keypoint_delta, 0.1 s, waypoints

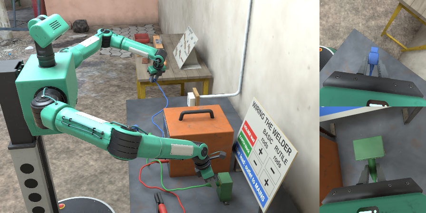R 222 1007 1091, 40 92 5, 12 0 -99, 21. L -53 904 1970, -23 91 35, 84 1 54, 27. Base. Camera 1089, -1 49 87, 100 1 0

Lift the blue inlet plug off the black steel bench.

R495504498507497481502497521 L503501500478500485523501514 B501500501
